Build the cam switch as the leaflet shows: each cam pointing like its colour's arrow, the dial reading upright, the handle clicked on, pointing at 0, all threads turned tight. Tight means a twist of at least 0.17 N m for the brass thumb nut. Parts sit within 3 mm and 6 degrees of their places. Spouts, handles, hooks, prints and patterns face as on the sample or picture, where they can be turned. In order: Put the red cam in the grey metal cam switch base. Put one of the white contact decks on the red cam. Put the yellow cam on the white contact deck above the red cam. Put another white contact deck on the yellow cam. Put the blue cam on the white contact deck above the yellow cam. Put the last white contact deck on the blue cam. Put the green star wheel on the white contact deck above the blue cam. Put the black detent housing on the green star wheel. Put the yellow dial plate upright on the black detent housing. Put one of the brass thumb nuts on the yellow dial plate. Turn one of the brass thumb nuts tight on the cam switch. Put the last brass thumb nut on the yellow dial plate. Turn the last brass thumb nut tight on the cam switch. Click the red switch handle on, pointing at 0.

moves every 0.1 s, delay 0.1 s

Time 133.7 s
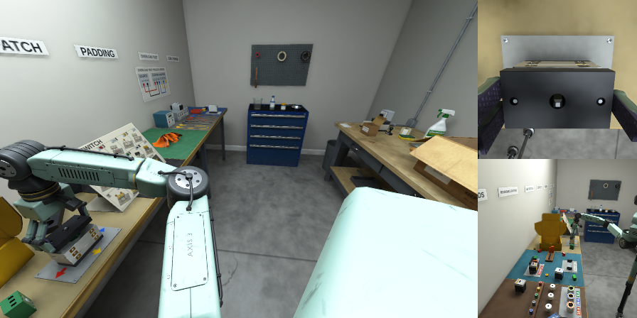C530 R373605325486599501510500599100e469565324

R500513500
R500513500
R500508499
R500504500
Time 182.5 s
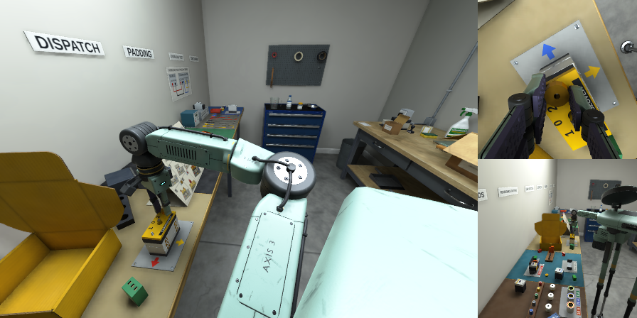C530 R439600343500600500581500442023e523550314

R500500500500500500500
hold
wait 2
R499499501500477500510
R499499501500455500507e500514506
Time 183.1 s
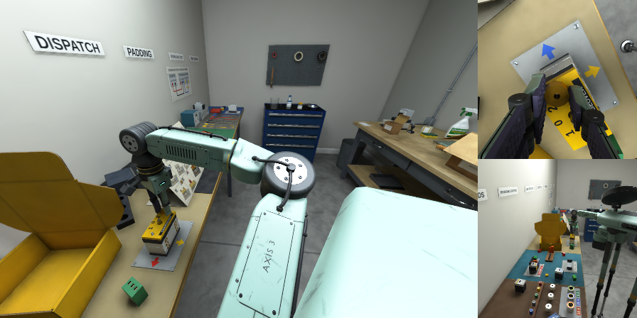C530 R439600343500600500583500444023e523550314

R499499501500447501500
R500500500500448500500e499515506
R500500500500448500500
R500500500500447500500e498510504
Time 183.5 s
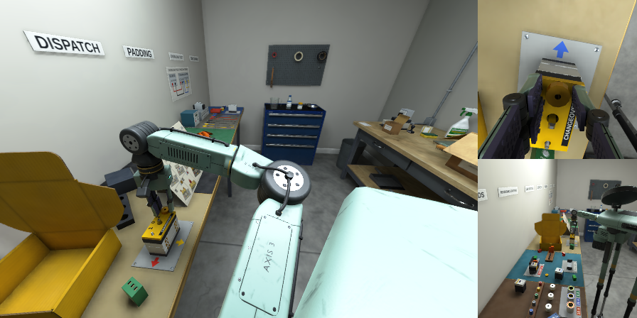C530 R439600343500600500598500518031e523556316

R500500501500448500500e500498500
R500500500500447500500e500499500
R500500500501448500500e499504502
R500501500501447500500e500499500
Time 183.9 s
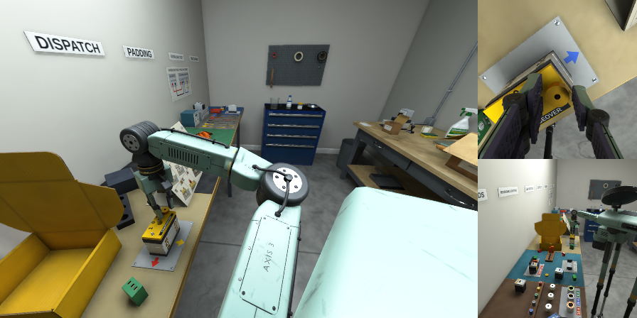C530 R438600343500600500557500582031e523559317

R500500500500448500500e500500500
R500499500500448500500e500498500
R500500500500447500500e500497499
R500501500500448500500
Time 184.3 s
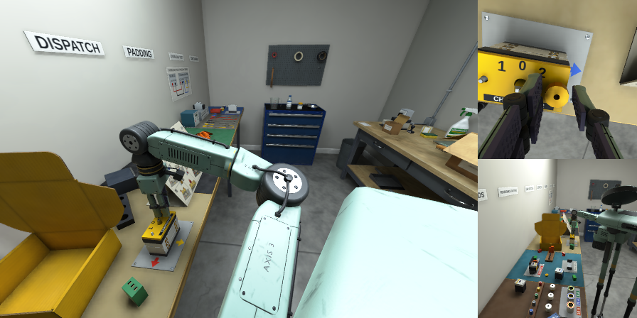C530 R438600344500600500483500599031e523559317

R500500500500447500500e500498499
R500500500500447500500e500496499
R500499500501448500500e499504502
R499500500500447500500e500500500
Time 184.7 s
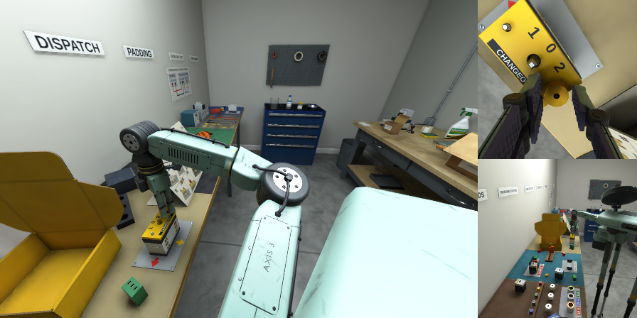C530 R438600344499600500413499549031e523560318

R500501500500448499500e500497499
R501500500500448500500e500500500
R500500500500447500500e501498499
R500500500500447500500e500501500
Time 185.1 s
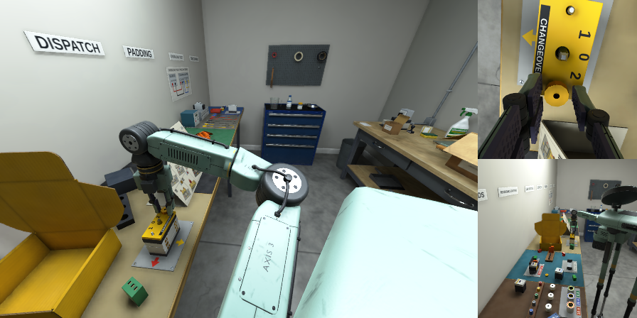C530 R438600344500600500401500483031e523559317

R500500499500447500500
R500500500500455500489e499512504
R500500501500492500500
R500500500500530500500e501490497
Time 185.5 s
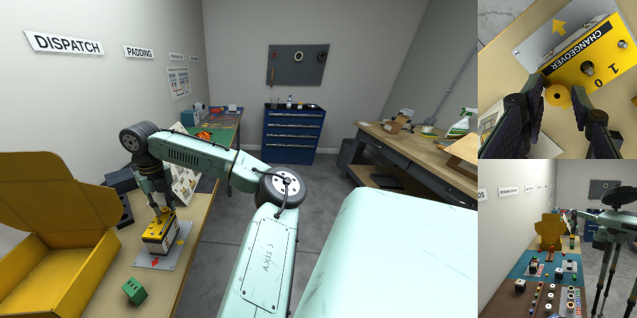C530 R438600343500600500433500426027e522562318

R500500500500549500500
R500500500500552500500e502484494
R500500500500553500500
R500500499500552500500e501483493
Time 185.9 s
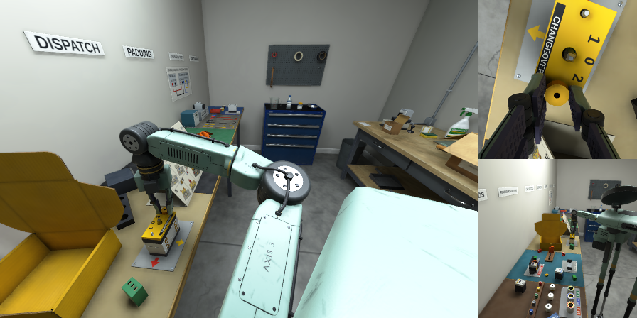C530 R438600344500600500401500486024e523557317

R500500499500553500500
R499500499500552500500e499483493
R499500499500552500500e499494498
R499500500500553500500
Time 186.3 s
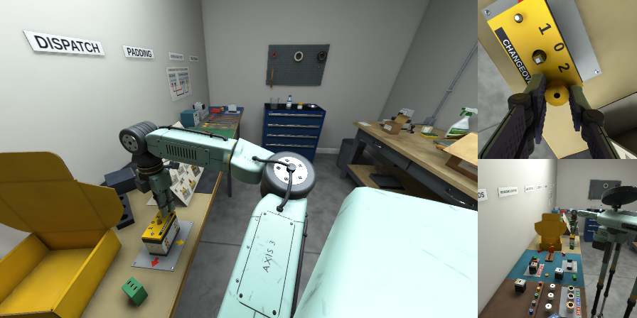C530 R439600344500600500421500561023e523550314

R499500500499552501500e500501501
R499500500500553501500e500502501
R499500500500552500500
R498500500500552500500e499502501
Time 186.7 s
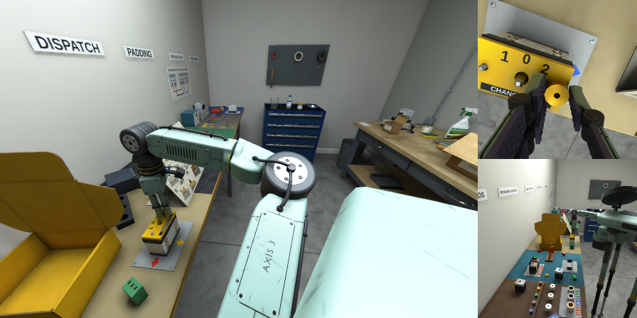C530 R439600343500600500487500599023e523550314

R498500500500552501500
R498500500500552501500e501505502
R498500500500553501500
R498499500500552501500e500504502
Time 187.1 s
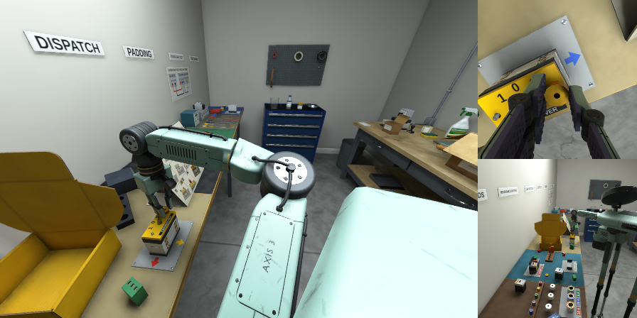C530 R439600343500600500568500573023e523550314

R498499501501552500500
R498499501501553500500e500496498
R499499501501552501500e501501500
R499499501500553501500e501502501
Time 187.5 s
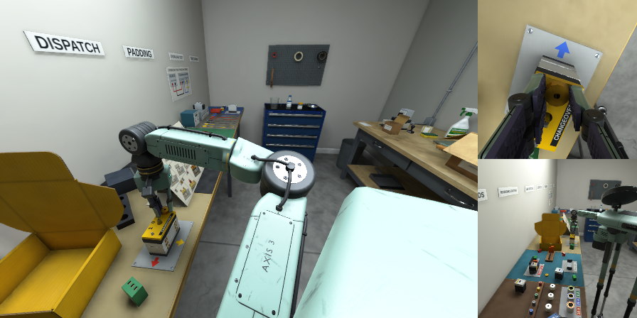C530 R439600343501600500599499514023e523549314

R499499501500552501500e500505502
R499499501501550501500
R499499501501531500500
R499499501501511500500
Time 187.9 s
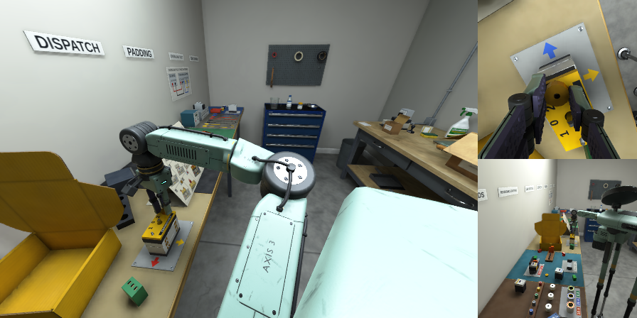C530 R439600343500600500582500443023e523549313

hold
hold
R500500500500500500500
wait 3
R499499501500478501510
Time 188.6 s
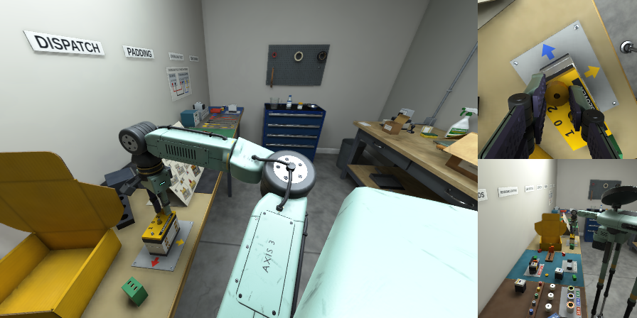C530 R439600343500600500581500442023e523549313

R499500501500456501507e500514506
R499500501500447500500
R500500500500448500500
R500500500500447500500e499516506
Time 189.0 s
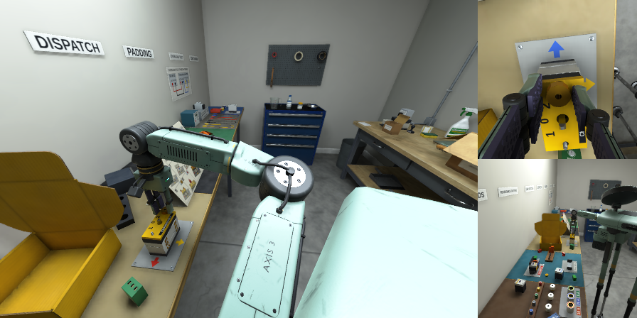C530 R438600343500600500599500488031e523554315

R500500500500447500500
R500500500501447500500e500500500
R500501500500447500500e500497499
R500500500500448499500
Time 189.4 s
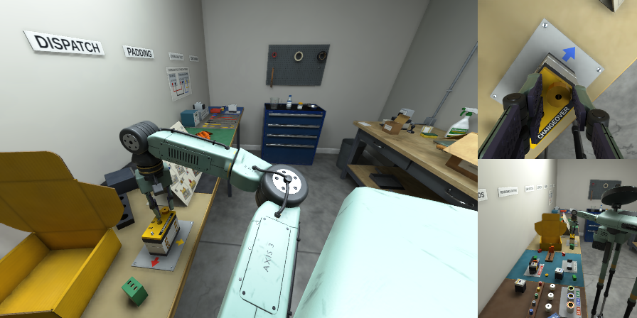C530 R438600343499600500578501562031e523559317

R499500500500446500500e499499500
R500500500500447500500e502496498
R501499500500447500500e501500500
R500500500500447500500e501498499
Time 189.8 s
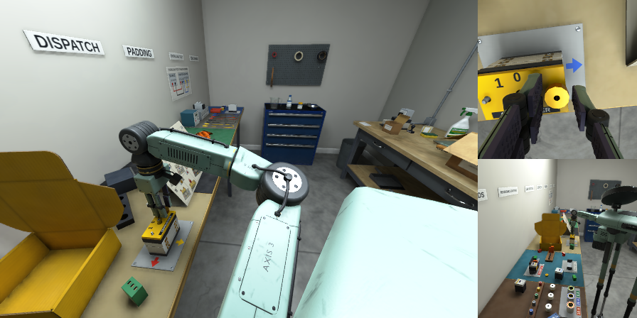C530 R439600343500600500512500599031e523558317

R500501500500448500500e500500500
R500500500500448500500e499499500
R500500500500447500500e500497499
R500500500500447500500
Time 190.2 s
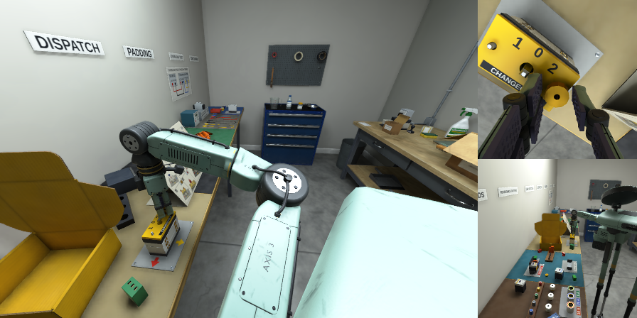C530 R438600343500600500438500579031e523559317

R500500500500447500500e500503501
R500500500500448500500e501496499
R500499500500447500500e501500500
R500500500500447500500e501498499
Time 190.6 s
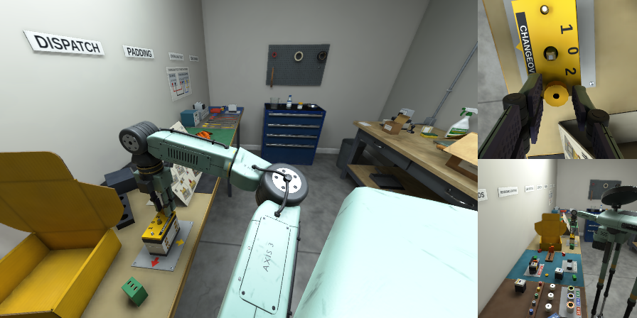C530 R439600343500600500401500512031e523559317

R500501500500447500500e501499499
R500500500500447500500e500506502
R500500500500455500488
R500500500500491500500e500502501
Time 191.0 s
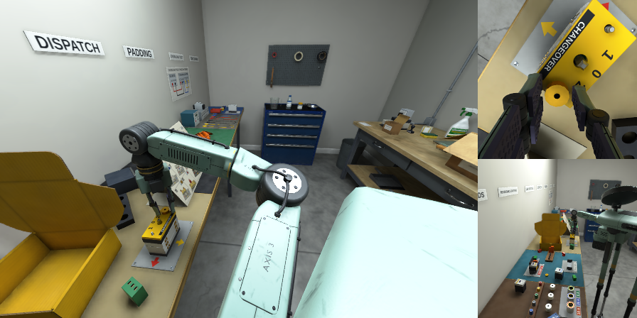C530 R438600343500600500421500439031e523560318

R500500500500531500500
R500499500500549500500e501486495
R500500500500553500500e502483493
R500500500500552500500
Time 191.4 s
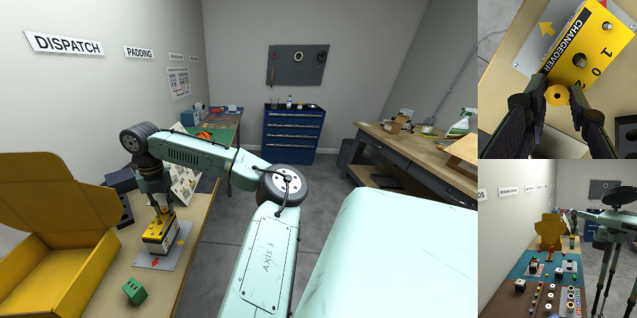C530 R439600343500600500405500468024e523556316

R500500500500553500494e501483493
R499500500500553500500
R499499500500552500500
R499499500500552500500e500496499
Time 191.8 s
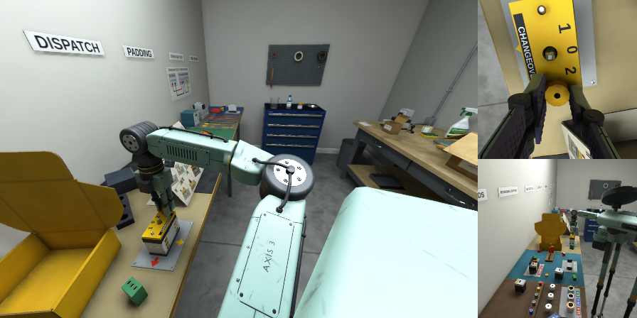C530 R439600344500600500406500535023e523551314

R499499500500552500500
R499499500500553500500e500501501
R499499500500552500500
R498499500500553500500e500505502
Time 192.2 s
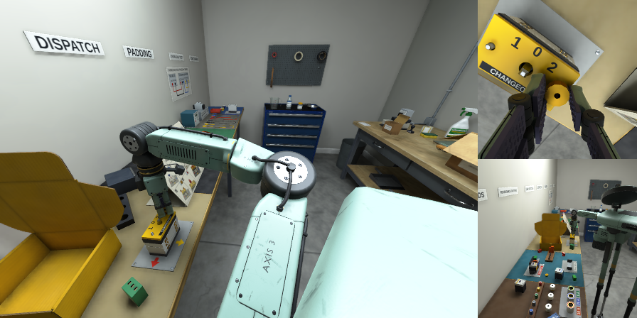C530 R439600343500600500458500591023e523550314

R498499500500553501500
R498499500500552501500
R498499500501553501500e500500500
R498499501501553500500
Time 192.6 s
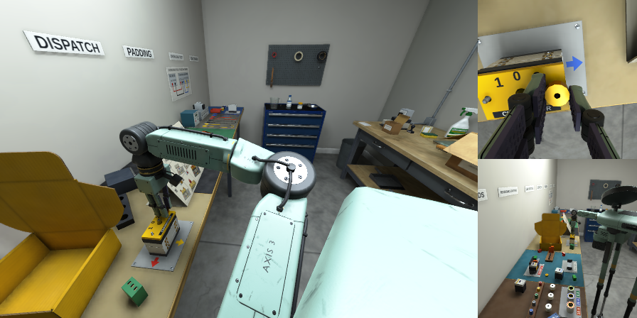C530 R439600343500600500533500594023e523549313

R498499501500552500500e499506503
R499499501500552501500
R499499501501552501500e501503501
R499499501501553501500
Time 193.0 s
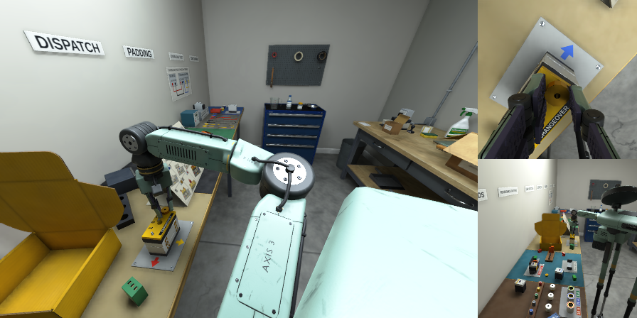C530 R439600343500600499594500534023e523550314

R499499501501553500500
R499499501501552500500e500500500
R499499501500549501500
R499499501500530501500
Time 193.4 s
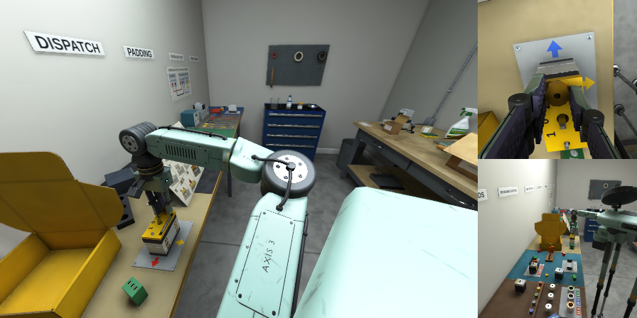C530 R439600343500600500594500466023e523549314

R499499501501512500500
R500499501501502500500
hold
R500499501500496500510
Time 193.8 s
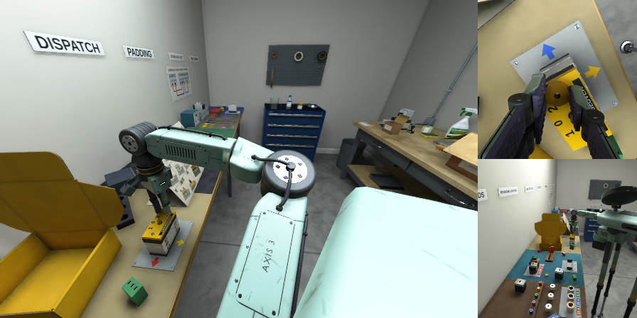C530 R439600343500600500581500442023e523549313

R499499501500478500507
R499499501500459501500e501513505
R500500501500451500500
R501500500501448500500
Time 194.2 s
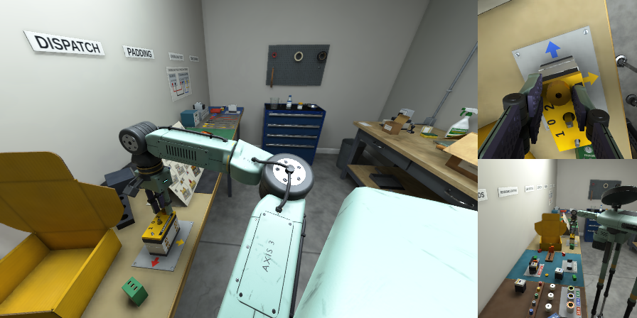C530 R438600343500600500595500469031e523552315

R500500500500449500500e499515506
R500500500500449500500
R500500500500449500500e499508503
R500501500500449500500e500497499
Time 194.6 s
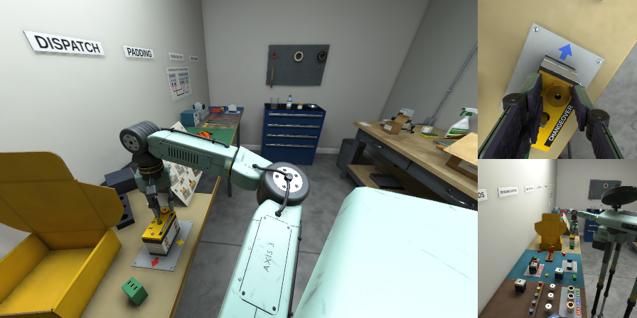C530 R438600344499600500586501552031e523560318

R500500500500448499500
R500500500500449500500e500499500
R499501500500448500500e501496498
R501500500501448500500
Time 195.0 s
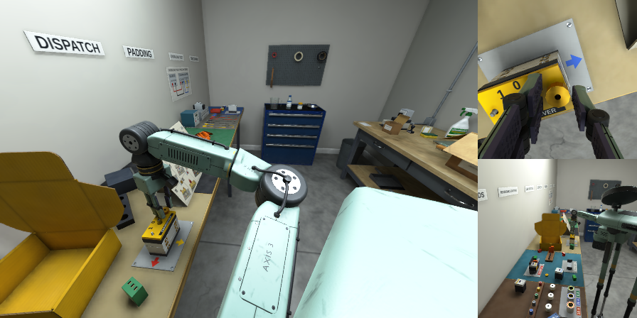C530 R438600343500600499535501594031e523559317

R500499499500449500500e500501500
R500500500500450500500e500496499
R500500500500449500500e500501501
R500500500500449500500e500497499
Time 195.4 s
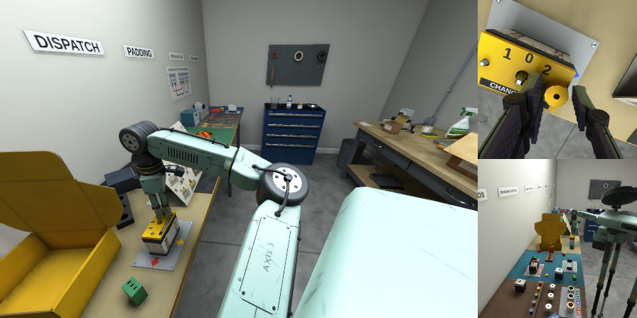C530 R439600343500600500460500591031e523559317

R500500500500449500500e500497499
R500500500500450500500e499505502
R500500500500449500500e500499500
R500501500500448500500e500498499
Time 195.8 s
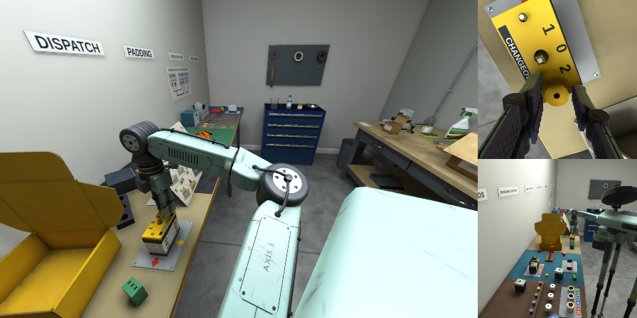C530 R438600343500600500404500529031e523559317

R500499500500449500500e500501500
R500500500500449500500e500497499
R500500500500449500500e500500500
R500500500500455500482
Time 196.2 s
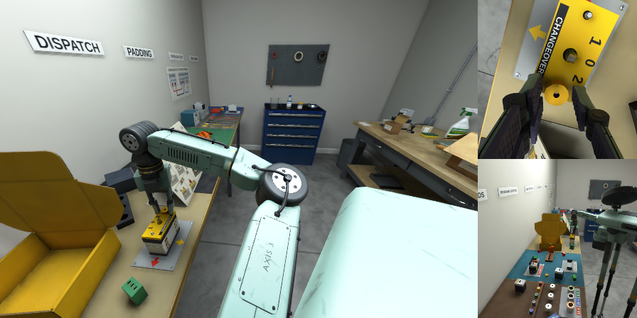C530 R438600343500600500407500464031e523558317

R499500500500491500500e500502501
R500500500500531500500
R500499500500550500500e502484494
R500499500500552500500
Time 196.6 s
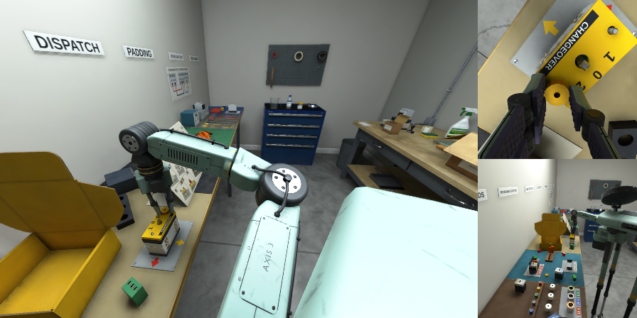C530 R438600343500600500413500451024e523559317

R500499500500553500500e501482493
R500499499500553500500
R500499499500552500500
R499499499500553500500e500496498
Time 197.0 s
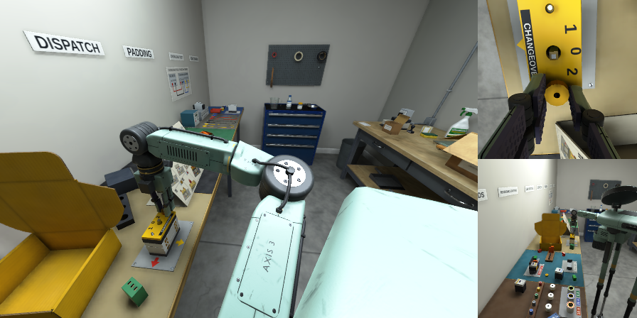C530 R439600344500600500404500526023e523552315

R499499499500554500500
R499499499500552500500e500501500
R499499499500552500500
R498499500500553501500e500501501
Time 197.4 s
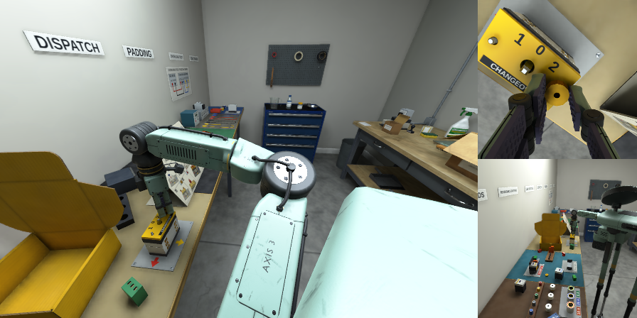C530 R439600344500600500450500587023e523550314

R498499500500553501500e500501501
R498499500500553501500
R498499500500552501500e500502501
R498499500501552500500
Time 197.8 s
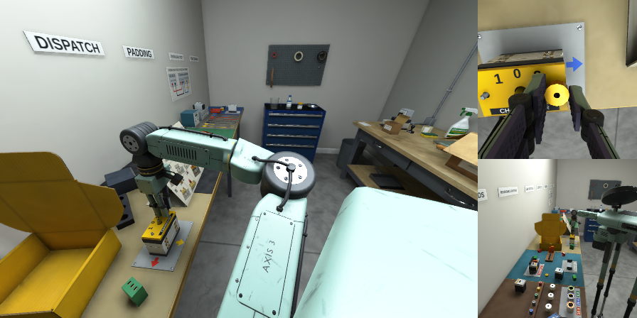C530 R439600343500600500528500596023e523549313

R498499501501553500500e499502501
R498499501501550501500
R498499501501542501500
R498499501501534501500e500500500
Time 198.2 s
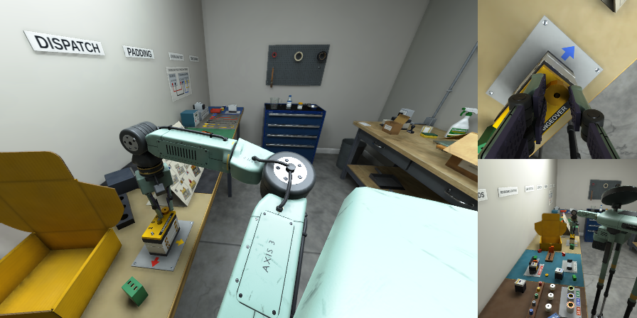C530 R439600343500600500586500550023e523549314

R498499501500530501500e500507504
R498499501500528501500
R499499501501528500500
R499499501501527500500e499499500
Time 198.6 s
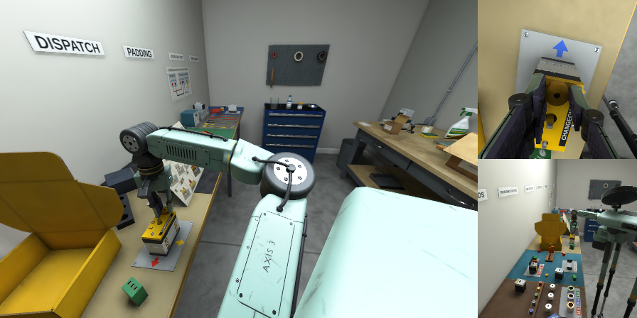C530 R439600343500600499600500506023e523550314

R499499501500521500500e500506502
R499499501500514501500e500508503
R500500500500499500500e500499500
hold
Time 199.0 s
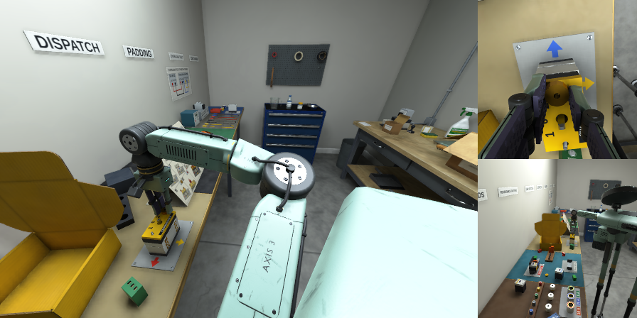C530 R439600343500600499597500475023e523551314

hold
hold
hold
R500498500500505500500
R500498500500510500500
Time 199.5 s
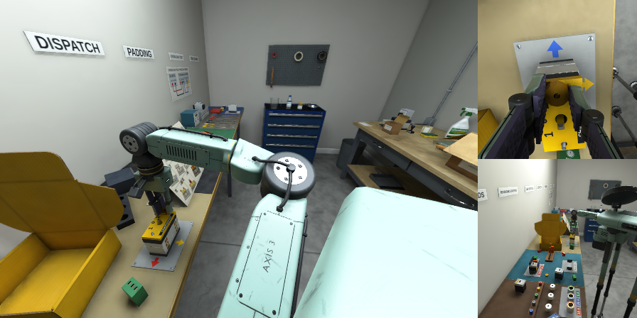C530 R439600343500600500598500479023e523550314

R500498500500509500500
hold
hold
hold
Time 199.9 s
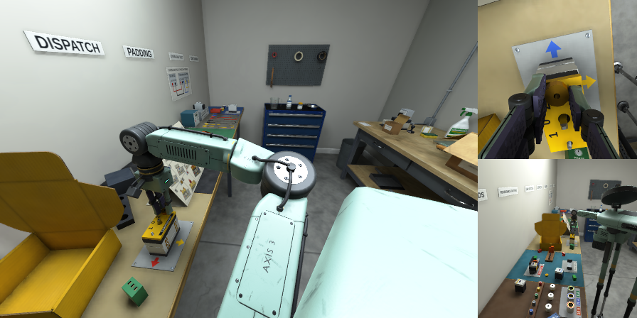C530 R439600343500600500595500470023e523549313

hold
R500497500
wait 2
R500497500500504500500
R500497500500508500500
hold
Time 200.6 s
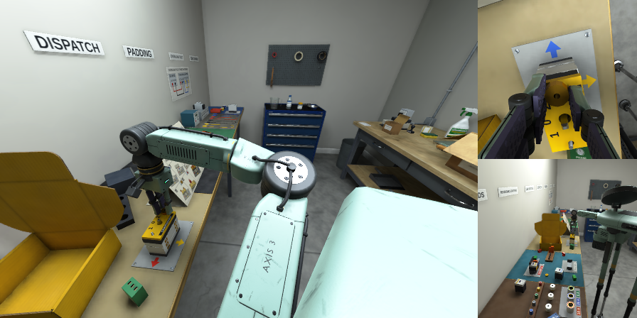C530 R439600343500600499594500467023e523549313

hold
hold
R500497499500502500510
R500497499500502500509
hold
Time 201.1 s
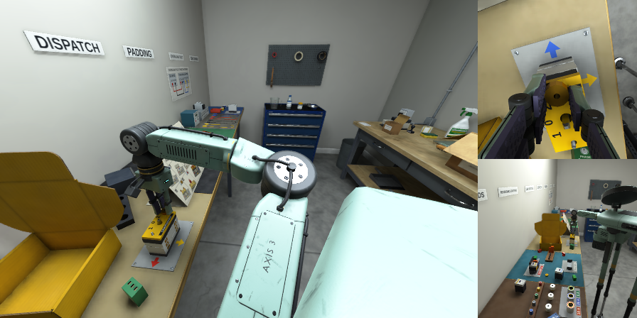C530 R439600343500600499593500464023e524549313

hold
hold
hold
hold
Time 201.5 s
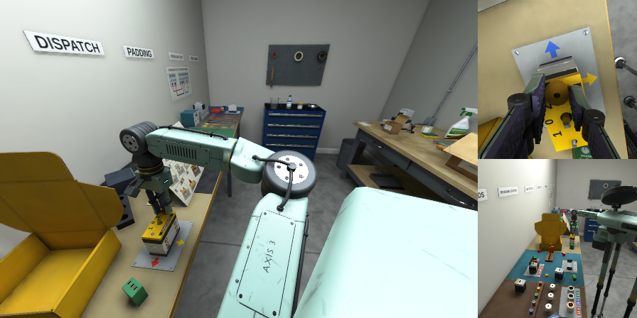C530 R439600343500600499593500463027e523549313

R500500501500500499500
hold
hold
hold
